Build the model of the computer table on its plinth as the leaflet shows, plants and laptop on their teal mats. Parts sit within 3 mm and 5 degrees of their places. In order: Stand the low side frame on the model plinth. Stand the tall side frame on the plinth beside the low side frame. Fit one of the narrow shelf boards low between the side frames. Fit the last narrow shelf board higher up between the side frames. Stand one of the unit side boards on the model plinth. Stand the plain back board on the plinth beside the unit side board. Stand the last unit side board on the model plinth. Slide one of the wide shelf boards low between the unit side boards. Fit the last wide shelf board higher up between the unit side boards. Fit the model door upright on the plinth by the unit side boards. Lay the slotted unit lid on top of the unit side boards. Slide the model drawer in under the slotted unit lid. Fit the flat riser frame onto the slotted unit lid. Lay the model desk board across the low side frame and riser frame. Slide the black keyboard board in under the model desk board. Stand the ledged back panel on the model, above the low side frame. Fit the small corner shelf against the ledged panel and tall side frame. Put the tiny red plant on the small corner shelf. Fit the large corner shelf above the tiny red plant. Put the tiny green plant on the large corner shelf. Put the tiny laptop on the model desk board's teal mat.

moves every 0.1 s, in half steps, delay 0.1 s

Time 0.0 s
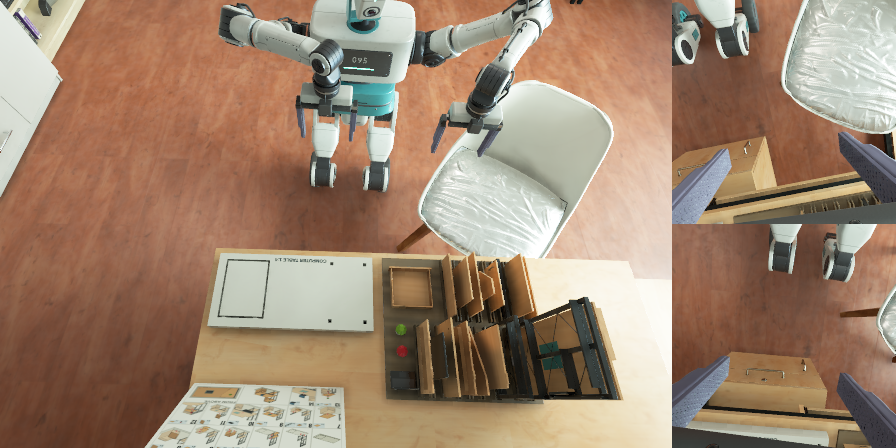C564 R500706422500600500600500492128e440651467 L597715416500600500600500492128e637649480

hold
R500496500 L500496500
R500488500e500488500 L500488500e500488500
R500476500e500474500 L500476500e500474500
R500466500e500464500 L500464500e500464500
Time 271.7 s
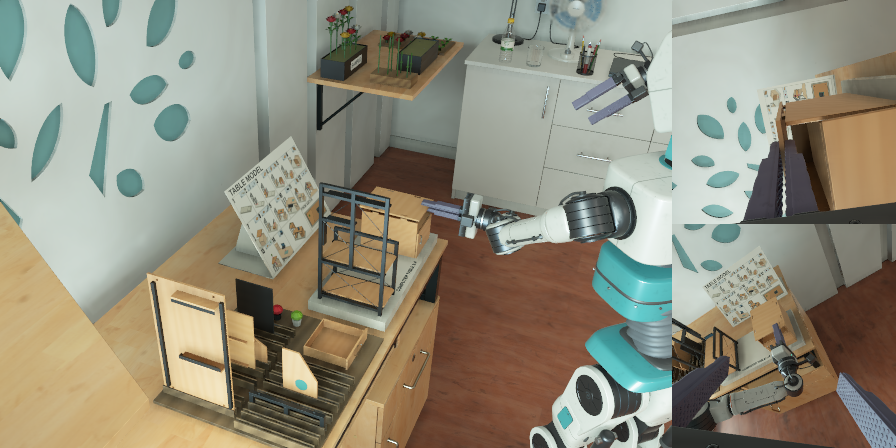C532 R679690703426566515561555557128e791685679 L576772718408499540497600497005e617742626

L502496500
L502488500
L500486500
hold
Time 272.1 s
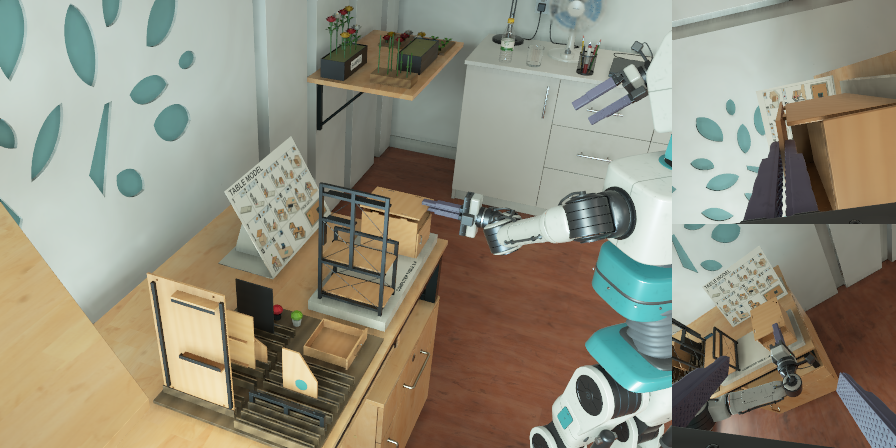C532 R679690704426566515561555557128e791685679 L577771718409500541498600495005e616741625

hold
hold
L498500498506498499500
L498500498510498498500
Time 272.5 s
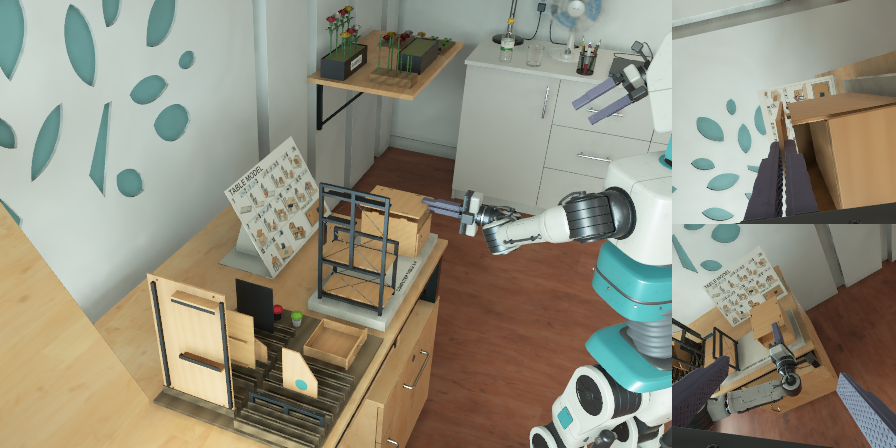C532 R679690704426566515561555557128e791685679 L576771718409500540498600496005e615741625

L500500498509500497500
hold
hold
hold
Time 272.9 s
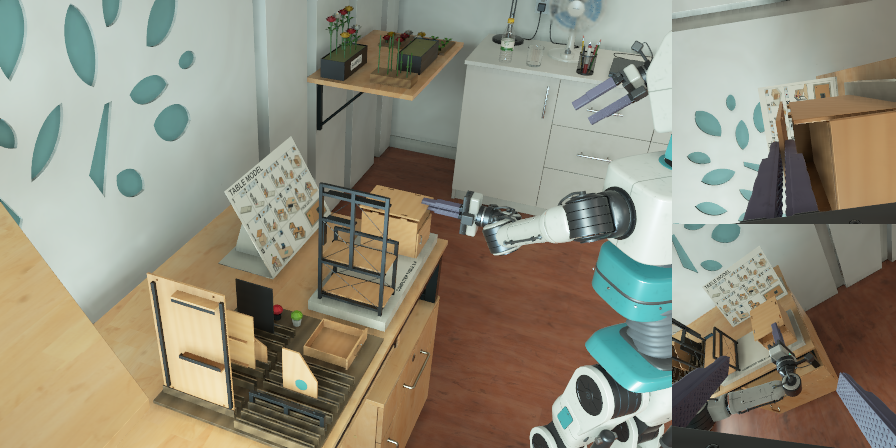C532 R679690703426566515561555557128e791685679 L576771718408500540500600501005e616741625

L500500500498500502500
L500502500495500503500
L500504502491500503500
L502506502493500503500
L502508500
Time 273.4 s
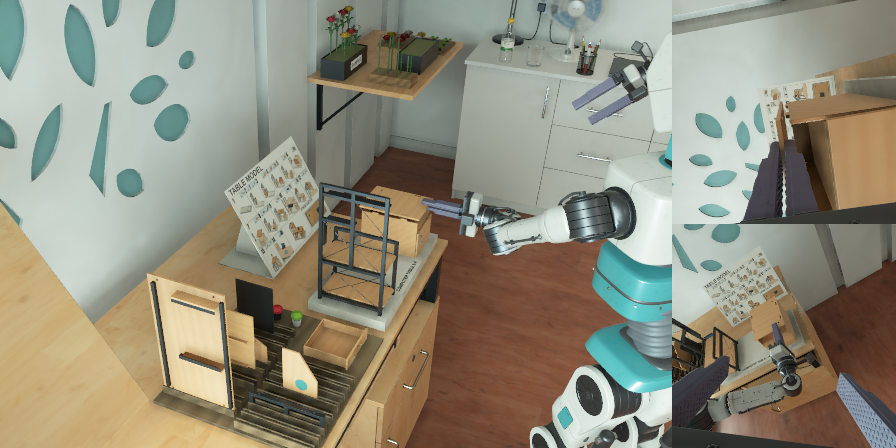C532 R679690703426566515561555557128e791685679 L576771718408500540498600497005e616741625

L500510500498500502500
L500506500
hold
hold
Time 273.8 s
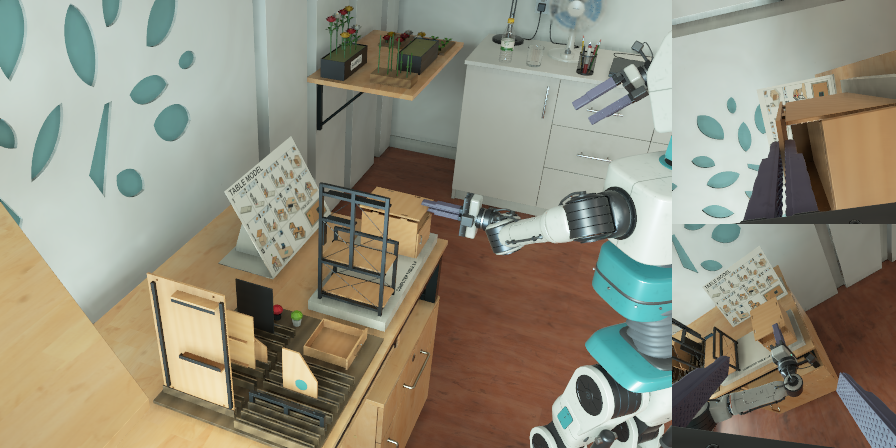C532 R679690703426566515561555557128e791685679 L576772718408499540497600496005e618742626

L500496500
L500488500
L500488500
hold
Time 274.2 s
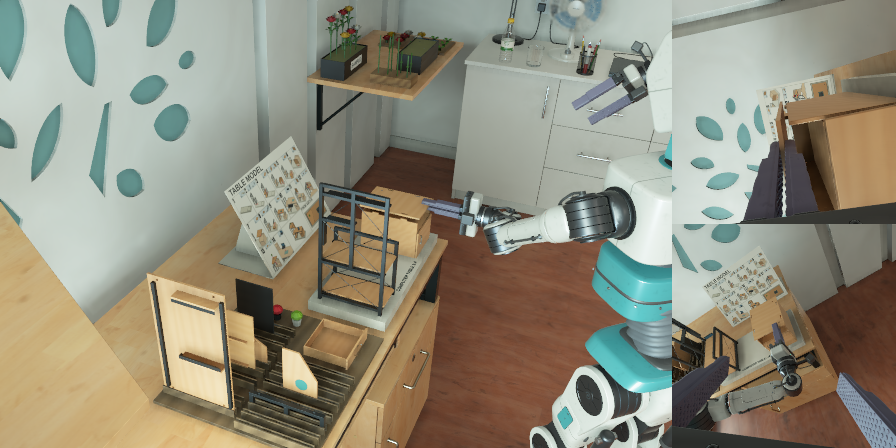C532 R679690704426566515561555557128e791685679 L577771718408500540498600495005e616741626

hold
hold
L500498498506502499500
L498498498511502496500
hold
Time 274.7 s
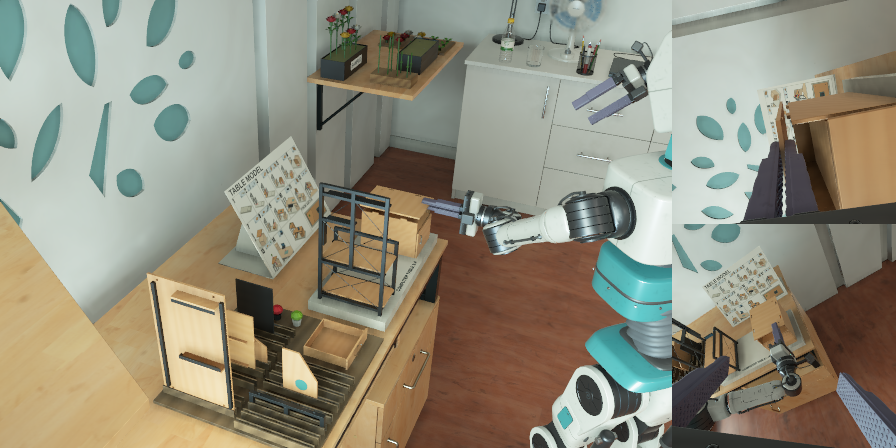C532 R679690704426566515561555557128e791685679 L577771718409500541498600497005e615741625

L500498500502500500500
hold
hold
hold
L502502502498500502500
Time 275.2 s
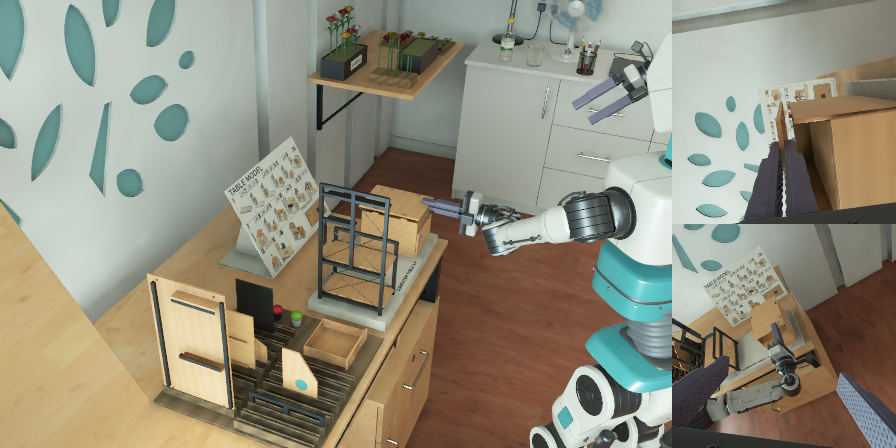C532 R679690703426566515561555557128e791685679 L576770718409500541500600500005e615741625

L503506505493500503500
L504508503493500503500
L502510500
L500510500498500502500
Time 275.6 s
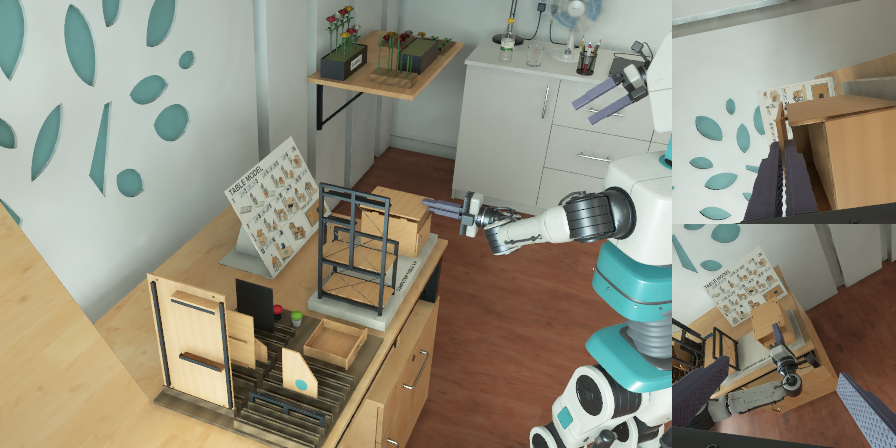C532 R679690704426566515561555557128e791685679 L577772718409500541498600496005e616741626

L500506500
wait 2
L500500500
hold
L498500498
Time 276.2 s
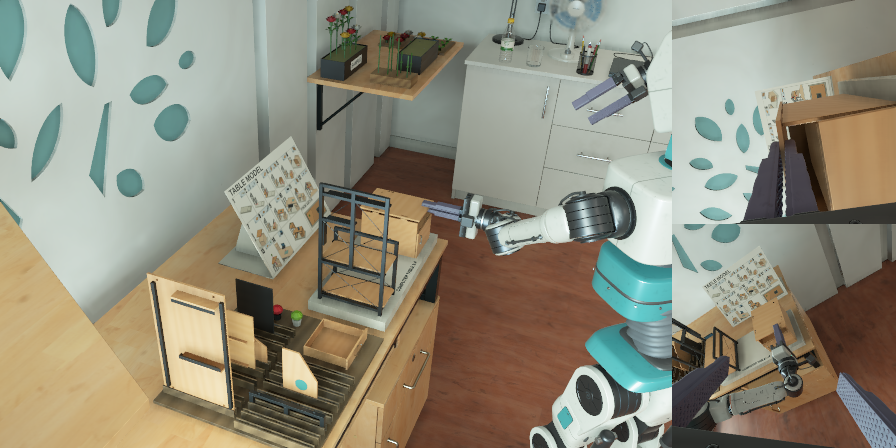C532 R679690703426566515561555557128e791685679 L577773718409500541498600495005e617742626

L497500495
L498500498502500500500
L500500500
L500502500504500499500
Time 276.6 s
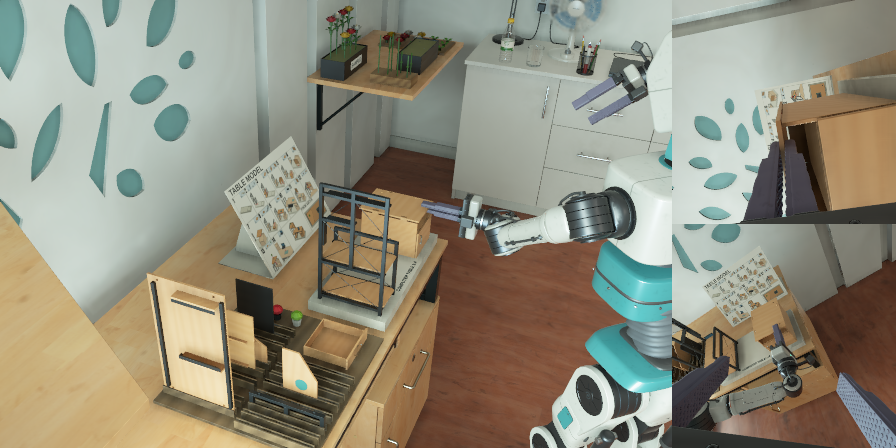C532 R679690703426566515561555557128e791685679 L576773718409500541498600496005e617742625

L500504500507500497500
L500504500507500497500
hold
hold
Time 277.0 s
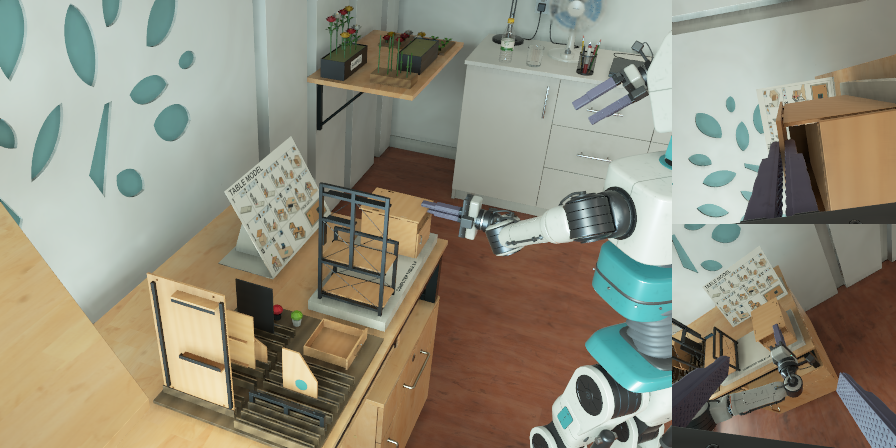C532 R679690703426566515561555557128e791685679 L576773718409499540498600499005e618742626

L500504498496500499500
L500502498492500501500
L500500500494498501500
hold
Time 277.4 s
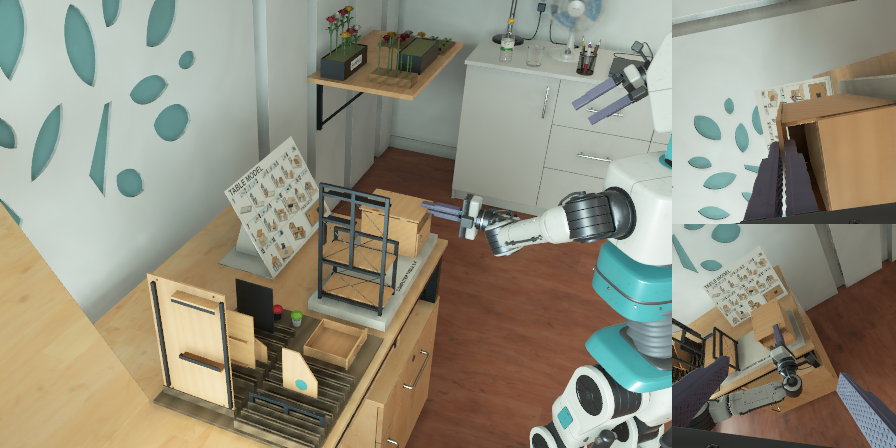C532 R679690703426566515561555557128e791685679 L576773717409500541498600496005e617742625

hold
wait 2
L498500498
L499500496500500500500
hold
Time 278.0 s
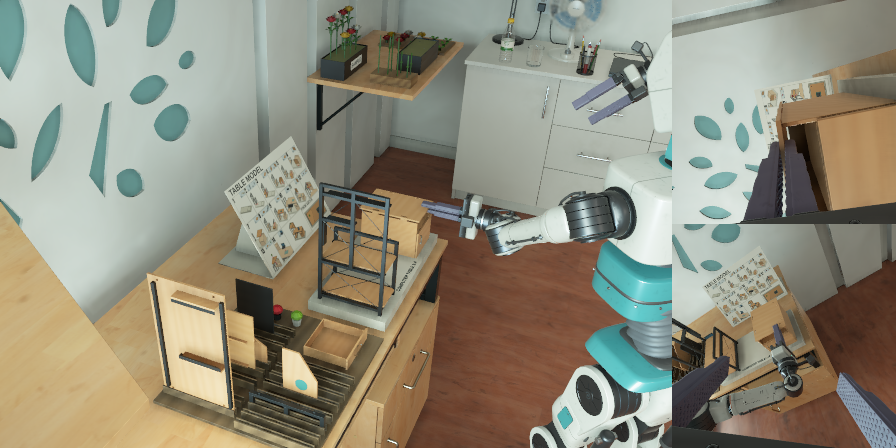C532 R679690703426566515561555557128e791685679 L576773717408500540498600495005e617742626

L500500500502500500500
L500502500504500499500
L500504500507500497500
hold
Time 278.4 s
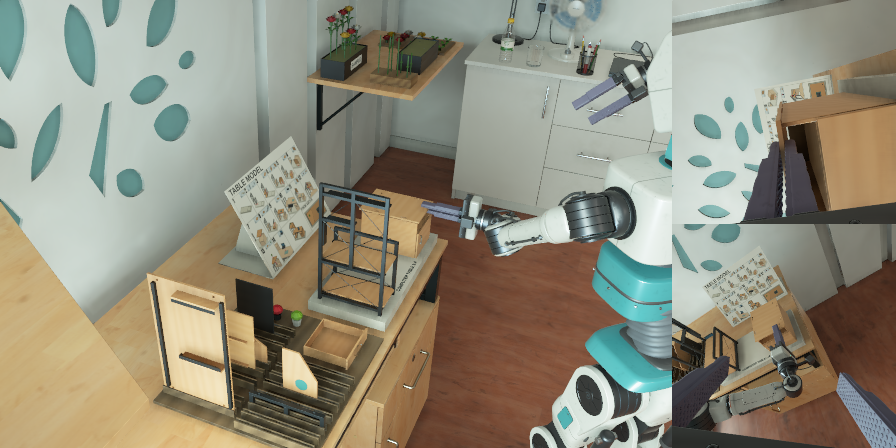C532 R679690703426566515561555557128e791685679 L576774717408500540499600497005e617742625

hold
L500502500500500500500
hold
L500500502
hold
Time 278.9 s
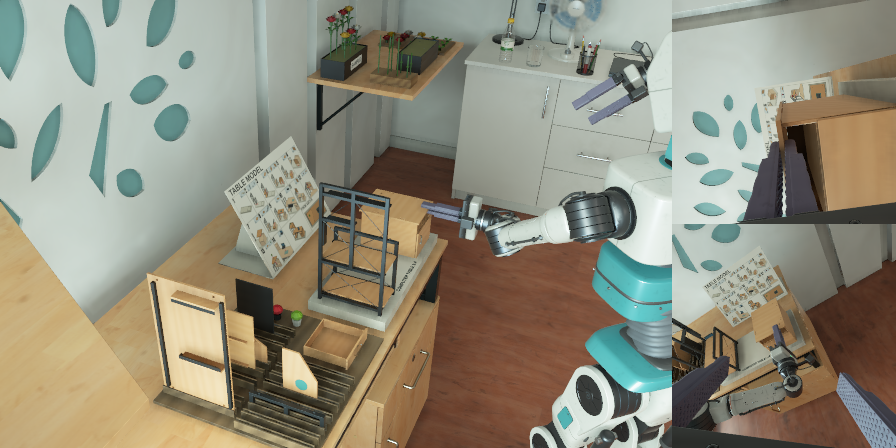C532 R679690703426566515561555557128e791685679 L576774717408500540500600500005e617742625

hold
hold
L500502500500500500510
hold
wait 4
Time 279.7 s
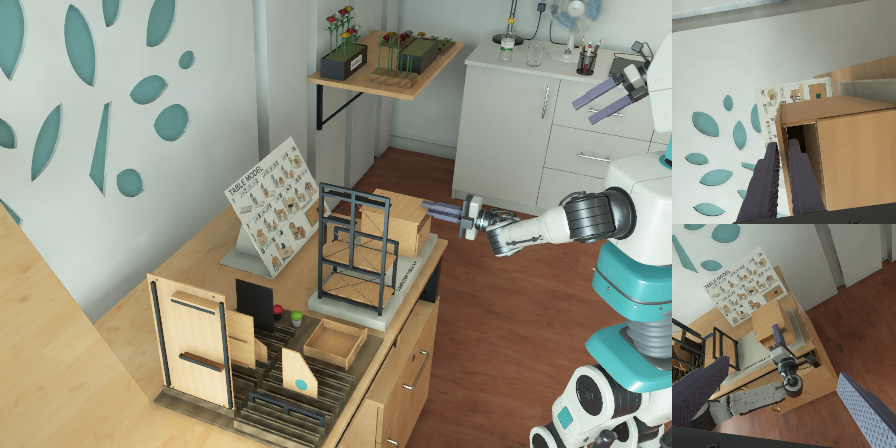C532 R679690703426566515561555557128e791685679 L576774717408500540500600500015e618742625

L507498497
L519498493
L533500485
L548500475500500498500
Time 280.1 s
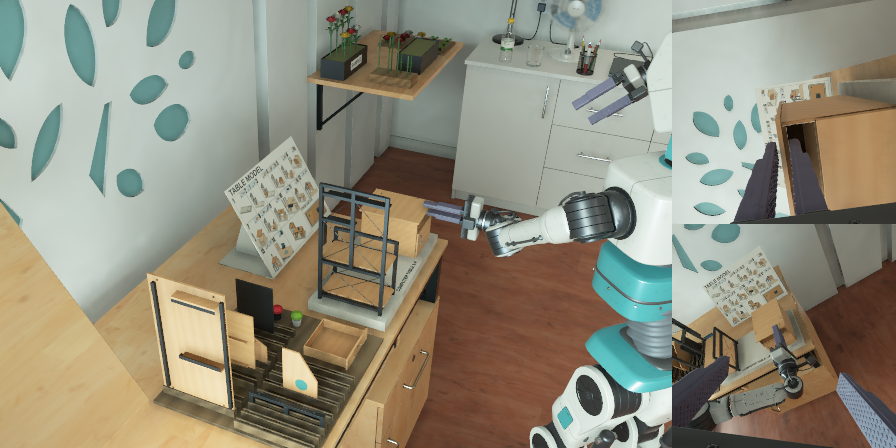C532 R679690703426566515561555557128e791685679 L578774717408500540500600500015e617743625

L547502461505502495504
L529504446514504490500e459514463
L499508429523504483500
L473512415530508476500
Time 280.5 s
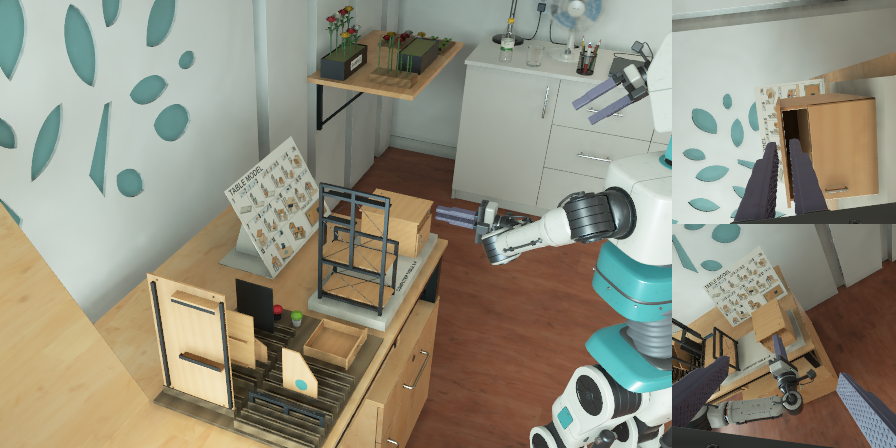C532 R679690703426566515561555557128e791685679 L587774708409502542505600505019e613746619

L455512408535510473500
L450512405537508471500
L450512405535504469500
L454514406533500467500
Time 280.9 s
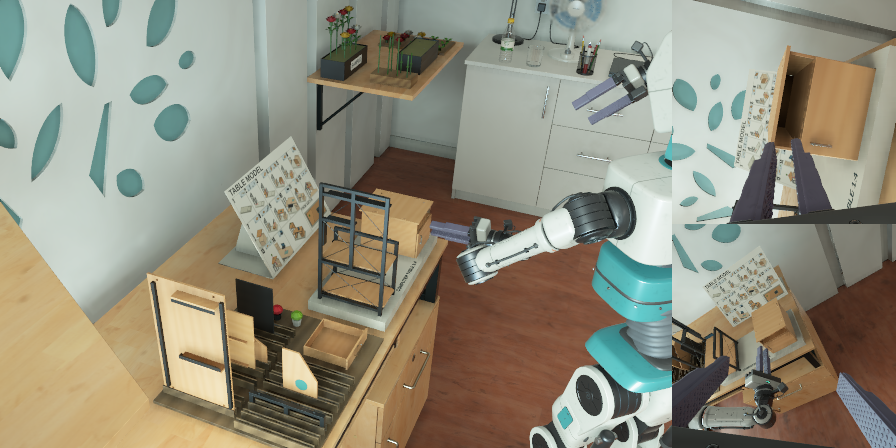C532 R679690703426566515561555557128e791685679 L580777688414509550526593527019e594747599

L456518404528490462500
L458522407521480457500
L462524407517472452500
L464526407516470450500
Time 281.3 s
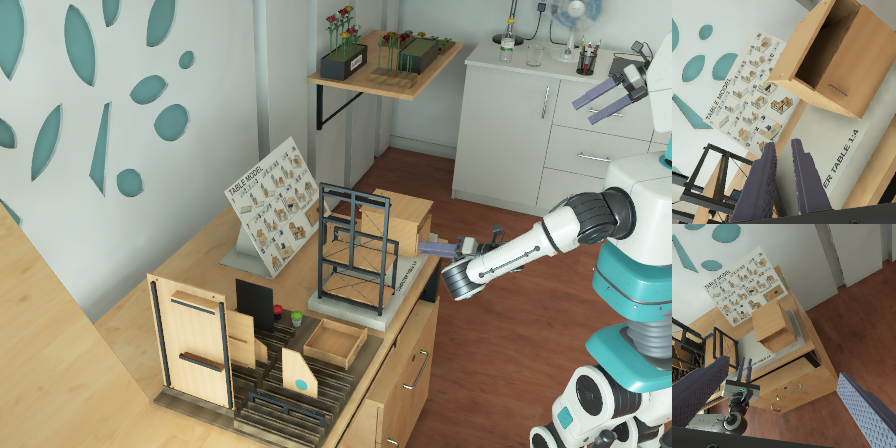C532 R679690703426566515561555557128e791685679 L570781667416525548549573548019e583742578

L466528408514470448500
L466528408514470448500
L469526410514470450500
L474524417513472453500
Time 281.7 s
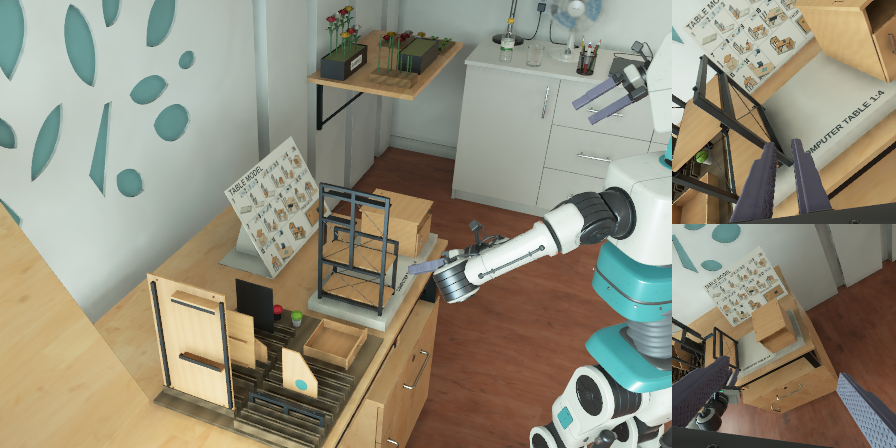C532 R679690703426566515561555557128e791685679 L562787646422553534559544568019e575731563

L480518432510476461500
L485512451507482471500
L492508471505490483500
L498504488501496492500
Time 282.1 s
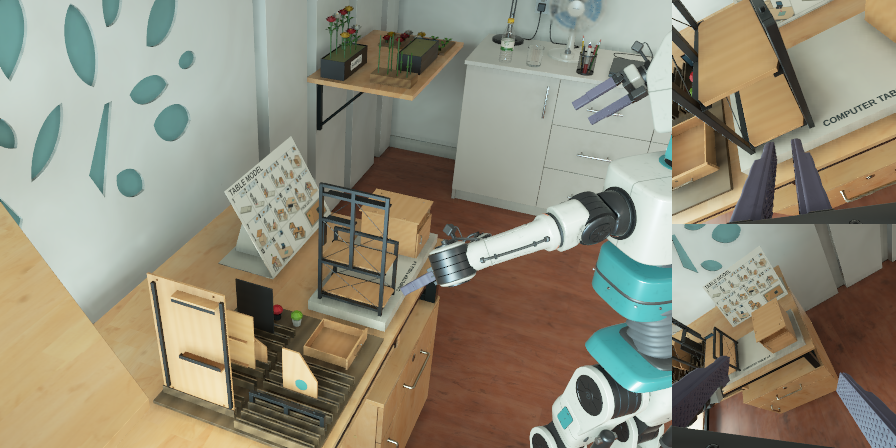C532 R679690703426566515561555557128e791685679 L558791632434571527556521580019e570711552

hold
hold
L498500500
B502500504
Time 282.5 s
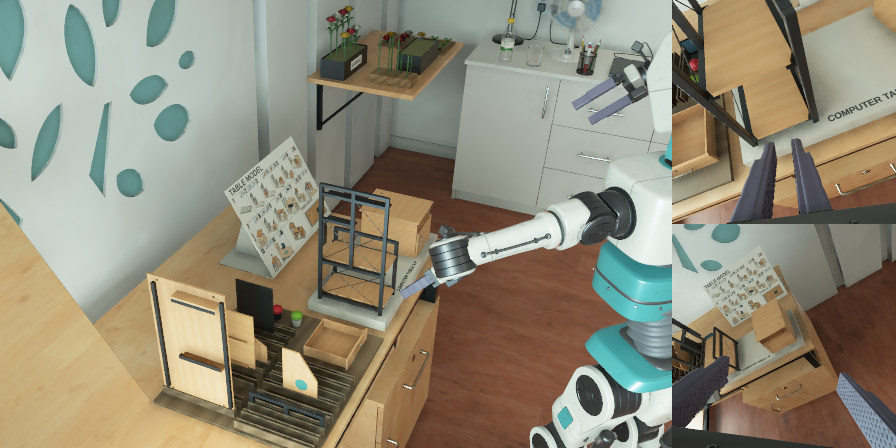C532 R679690703426566515561555557128e791685679 L557792630438574526555517582019e570709551

B506500515
B512500531
R496502501 L498502500 B518501545
B522501556
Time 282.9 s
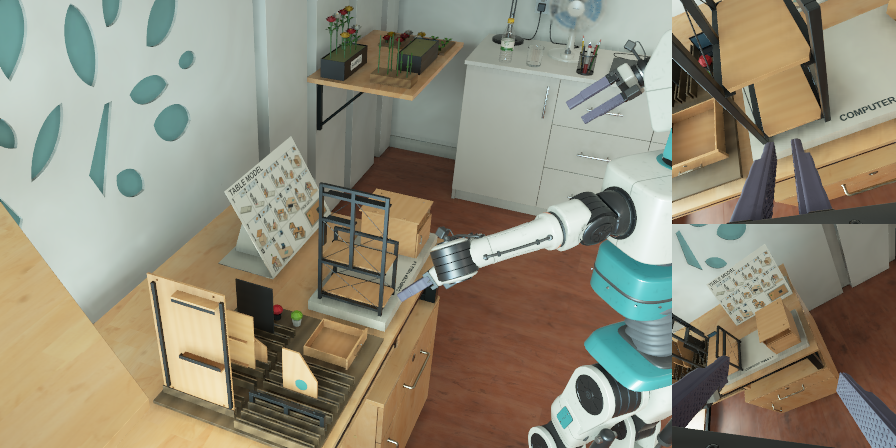C532 R673689704426566512558555560128e785685685 L554791625437574523551517585019e570709547

L498502498 B525501564
R498500500 B526502567
B525502566
B522501560
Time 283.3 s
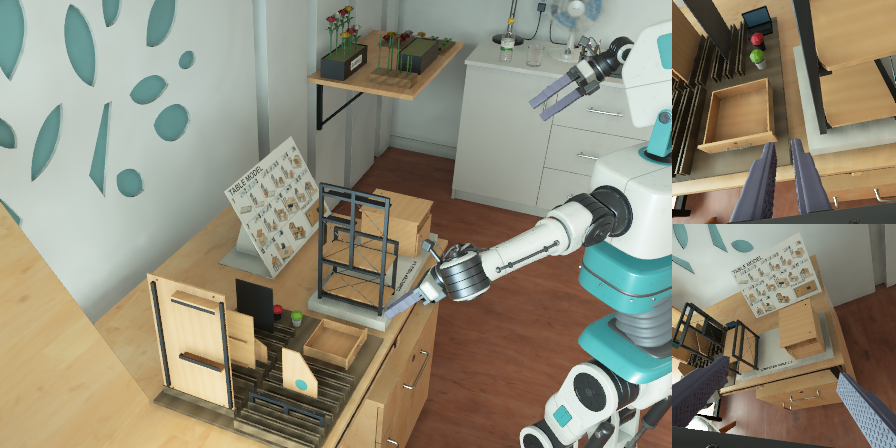C532 R644690706425566497545555570128e758685708 L543792605434574510534517593019e574708532

B519501550
R504498501 L502498500 B514501537
B509500523
R504498501 L500498502
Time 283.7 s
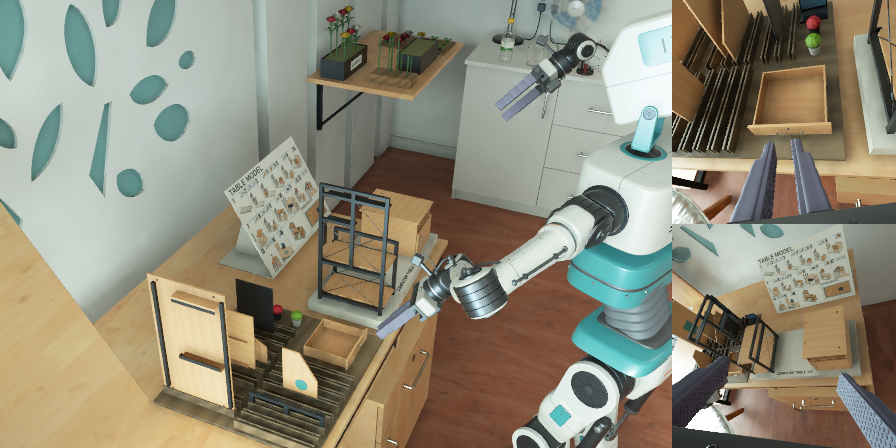C532 R622690703426566486535555576128e733685723 L538792588433574501520517596019e579708520

L501498504
hold
hold
hold
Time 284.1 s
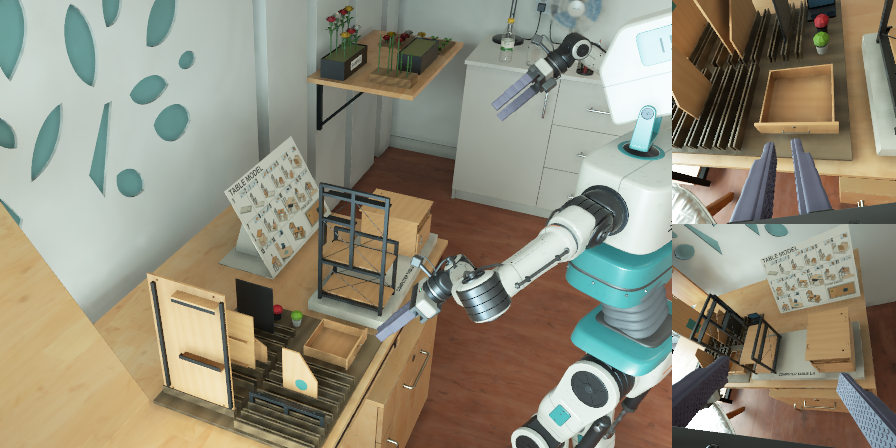C532 R620690702427566484533555577128e732685724 L538791586433574499517517597019e580709519

L500500500
hold
hold
L496502499505492493500
L494504497511482483500
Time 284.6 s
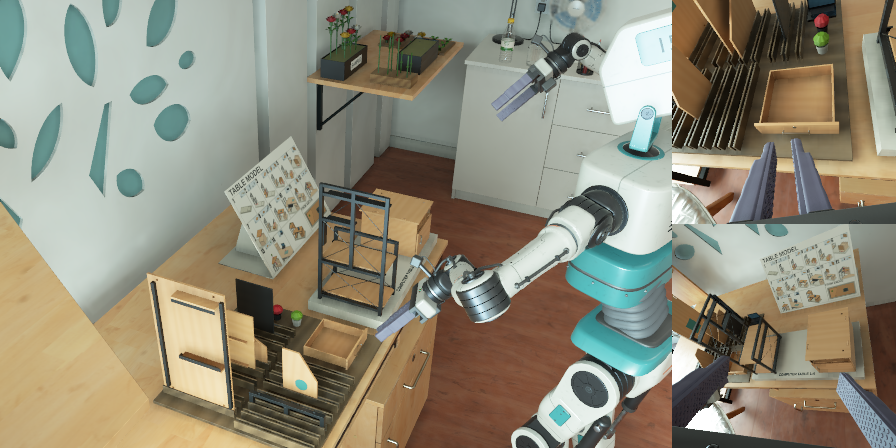C532 R619690702427566484533555577128e732685724 L537792586433574499517517597019e580709519

L489506494518470474500
L485508494524462465500
L484510496528456460500
L486508498531452456500
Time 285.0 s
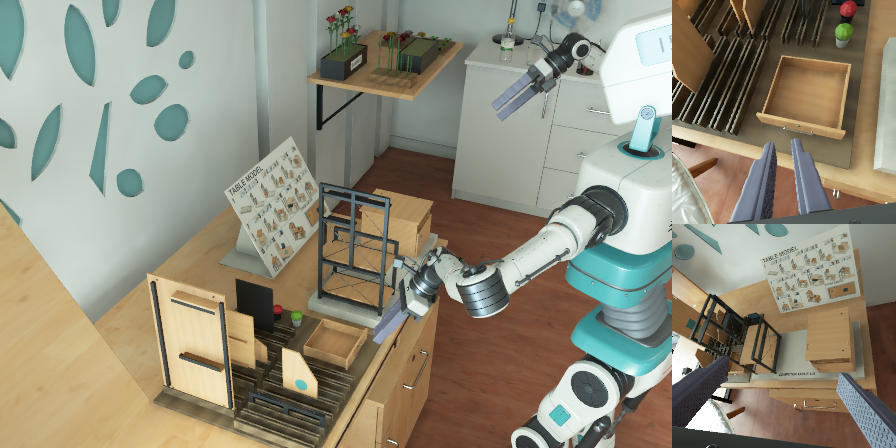C532 R619690702427566484533555577128e732685724 L535793585449586496498503600019e579705519

L486506498531450454500
L486504500531450456500
L486506502531452456500
L485504504533452455500
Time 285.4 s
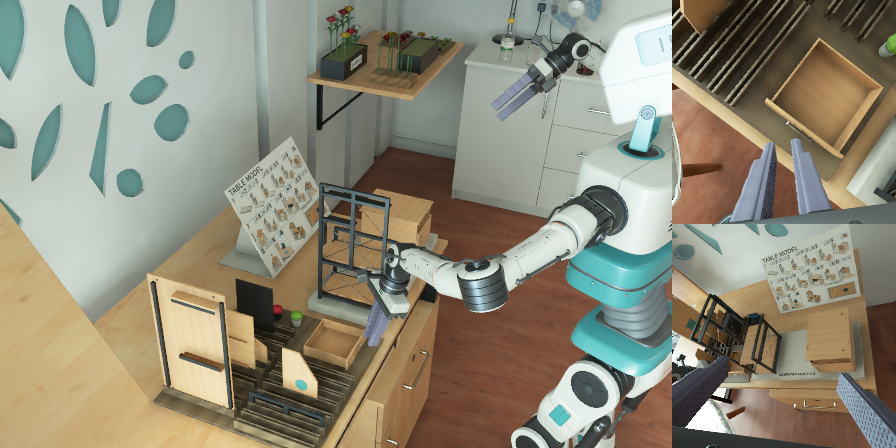C532 R619690702427566484533555577128e732685724 L531794584480598505459487590019e579702519

L483502504533450456500
L481500503531450456500
L477500503529454458500
L473500502524458461500
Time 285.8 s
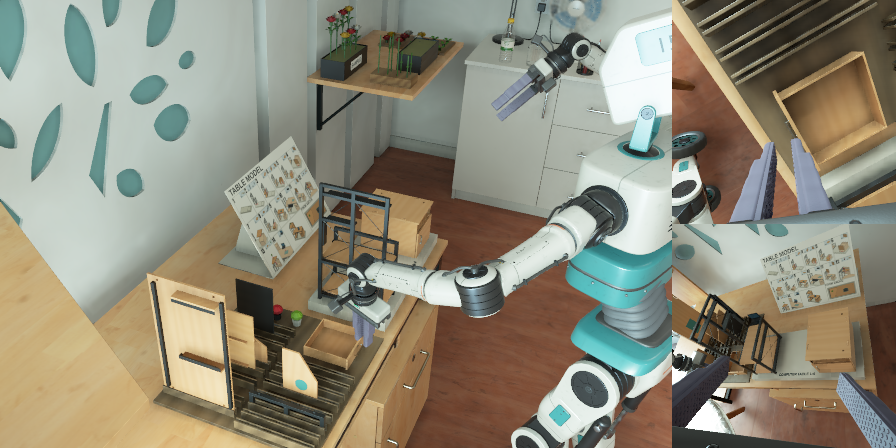C532 R619690702427566484533555577128e732685724 L527795585508596527424488564019e578708521

L476500500519468470500
L482500501513478482500
L490500498505488493500
hold
